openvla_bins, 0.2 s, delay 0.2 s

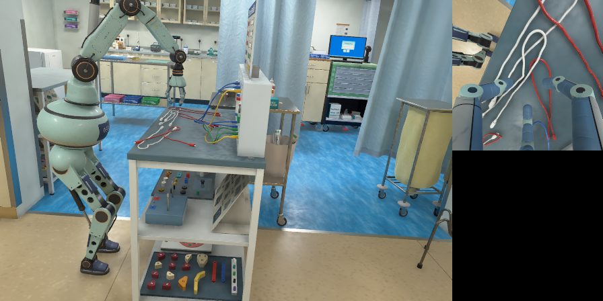R -275 -273 1927, -6 94 33, 100 5 5, 57, tips 0 -36 145, 31 18 144, -33 19 146. Base. Camera 1336, 7 -94 -33

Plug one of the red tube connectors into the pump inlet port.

138 124 119 127 122 128 82 128 132 122 128 128 128 128 128 128 128 128 128
